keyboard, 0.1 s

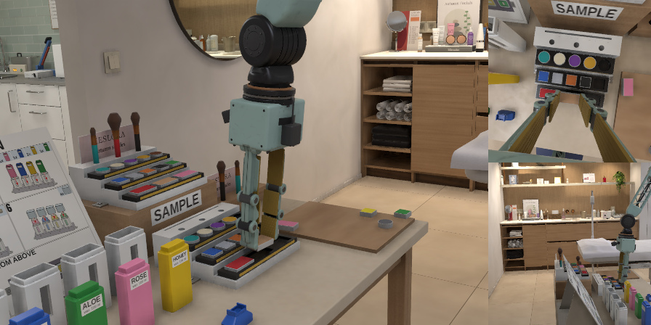R 10 386 1019, -10 99 1, 59 5 81, 51. Camera 455, -1 25 97, 100 5 0

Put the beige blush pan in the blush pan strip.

> x11
